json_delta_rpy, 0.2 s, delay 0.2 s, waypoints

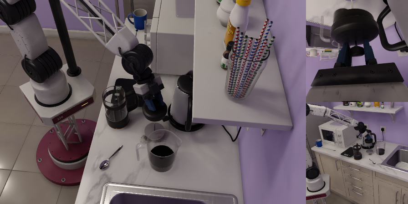R 724 186 207, 55 0 -83, 0 100 0, 31. Camera 1270 -273 1081, -49 40 -77, 63 78 0

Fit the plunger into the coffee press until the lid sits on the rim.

{"arm": {"position": {"x": -31.5, "y": -38.7, "z": 70.0}, "rotation": {"roll": -0.1, "pitch": -0.1, "yaw": 0.3}, "grip": 0.00}}
